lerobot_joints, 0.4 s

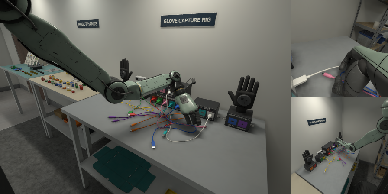R joints 21 37 59 -45 -96 125, 625 -391 37, 25 -34 -91, -79 -61 1, 10, tips 22 35 129, 23 77 131, 8 53 90, -13 48 80. Torso joints 605. Base. Camera -70 -559 467, 74 53 -40, 59 -81 1
{"j1.pos": 21.2, "j2.pos": 36.6, "j3.pos": 59.3, "j4.pos": -44.6, "j5.pos": -95.9, "j6.pos": 124.8, "grip.pos": 9, "thumb_x.pos": 22.4, "thumb_y.pos": 35.2, "thumb_z.pos": 128.8, "index_x.pos": 23.5, "index_y.pos": 76.9, "index_z.pos": 130.9, "middle_x.pos": 7.7, "middle_y.pos": 52.6, "middle_z.pos": 89.7, "ring_x.pos": -13.4, "ring_y.pos": 48.5, "ring_z.pos": 79.7, "t1.pos": 605.3, "forward.pos": 0.0, "left.pos": 0.0, "turn_left.pos": 0.0}

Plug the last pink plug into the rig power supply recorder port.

{"j1.pos": 21.5, "j2.pos": 38.0, "j3.pos": 56.0, "j4.pos": -44.5, "j5.pos": -94.2, "j6.pos": 125.9, "grip.pos": 9, "thumb_x.pos": 22.6, "thumb_y.pos": 34.7, "thumb_z.pos": 128.8, "index_x.pos": 23.5, "index_y.pos": 77.9, "index_z.pos": 130.9, "middle_x.pos": 7.7, "middle_y.pos": 52.7, "middle_z.pos": 89.7, "ring_x.pos": -13.4, "ring_y.pos": 48.4, "ring_z.pos": 79.6, "t1.pos": 605.3, "forward.pos": 0.0, "left.pos": 0.0, "turn_left.pos": 0.0}
